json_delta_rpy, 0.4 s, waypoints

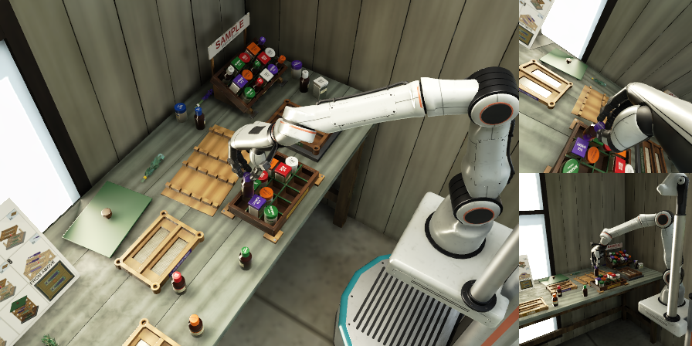R 617 239 188, 1 2 -100, 100 -6 1, 10, tips 20 50 176, 35 85 178, 8 77 177, -14 61 80, -31 59 72. Base. Camera 104 950 1288, 35 -52 -78, -84 -55 -1

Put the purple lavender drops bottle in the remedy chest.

{"arm": {"position": {"x": 6.8, "y": -101.2, "z": 0.2}, "rotation": {"roll": -0.9, "pitch": -0.1, "yaw": -14.0}, "grip": 0.00, "thumb": {"thumb_x": 4.3, "thumb_y": 14.6, "thumb_z": -4.5}, "index": {"index_x": -4.0, "index_y": -14.0, "index_z": -5.0}, "middle": {"middle_x": 0.0, "middle_y": -1.9, "middle_z": -0.7}, "ring": {"ring_x": -0.2, "ring_y": 0.4, "ring_z": -0.4}, "little": {"little_x": 0.8, "little_y": -0.5, "little_z": 0.5}}, "base": {"forward": 0.1, "left": 0.1, "turn_left": 0.0}}
